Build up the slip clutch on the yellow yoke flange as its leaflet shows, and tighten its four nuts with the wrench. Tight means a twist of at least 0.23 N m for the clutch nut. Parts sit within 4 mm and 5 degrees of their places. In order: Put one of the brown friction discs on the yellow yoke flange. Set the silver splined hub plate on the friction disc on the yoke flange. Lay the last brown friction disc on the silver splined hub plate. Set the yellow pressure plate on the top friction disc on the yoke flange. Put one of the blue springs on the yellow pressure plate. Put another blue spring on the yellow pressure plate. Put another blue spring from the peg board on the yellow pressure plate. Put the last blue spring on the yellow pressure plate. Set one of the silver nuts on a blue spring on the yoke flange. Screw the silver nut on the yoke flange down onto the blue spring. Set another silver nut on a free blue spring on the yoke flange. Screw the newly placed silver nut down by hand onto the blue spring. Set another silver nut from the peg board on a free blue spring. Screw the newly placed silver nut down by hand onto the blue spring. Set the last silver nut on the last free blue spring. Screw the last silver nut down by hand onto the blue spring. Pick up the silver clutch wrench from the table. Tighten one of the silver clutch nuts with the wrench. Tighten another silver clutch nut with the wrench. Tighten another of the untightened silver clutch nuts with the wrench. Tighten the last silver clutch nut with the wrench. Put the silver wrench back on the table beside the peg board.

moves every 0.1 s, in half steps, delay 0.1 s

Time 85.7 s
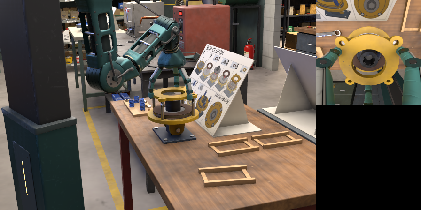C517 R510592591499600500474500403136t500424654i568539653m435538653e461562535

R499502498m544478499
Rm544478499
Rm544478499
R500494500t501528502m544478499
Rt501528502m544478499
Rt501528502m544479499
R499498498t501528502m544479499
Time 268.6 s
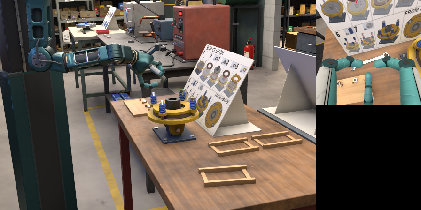C517 R500596647565574518470547417030t500477637i520512636m480512637e392562617

R457540589498480527500
R462540583491482534500
R465540576485484541500
R470540570479486543500
R473542565475488544500
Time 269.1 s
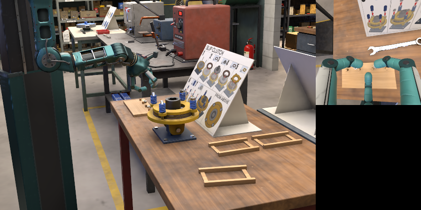C517 R488608671540589523473535410030t500477637i520512636m480512637e400562617

R476544555472488543500
R481542544473488540500
R489534528479492528500
R495524514488494517500
R498512504493496508500
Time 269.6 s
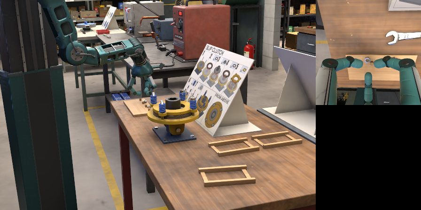C517 R482619684504600503475503403030t500477637i520512636m480512637e420559630

R498504501
hold
hold
hold
R500516500501498502500
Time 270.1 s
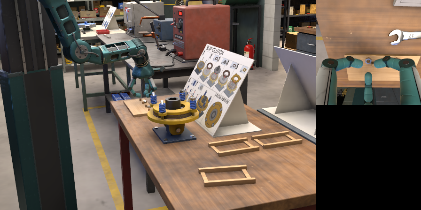C517 R481621684500600500477500403030t500477637i520512636m480512637e422558632

R499532498501496502500
R499532498
R500526500
R498518501
R498510501
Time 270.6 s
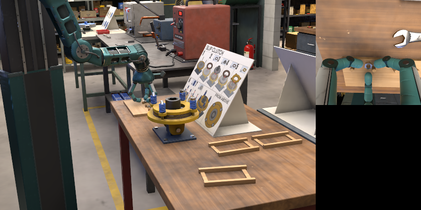C517 R481627684500600500478500402030t500477637i520512636m480512637e423558632

R500504500
hold
hold
Rt500505500i496498500m504498500
hold
Rt500505500i496498500m504498500
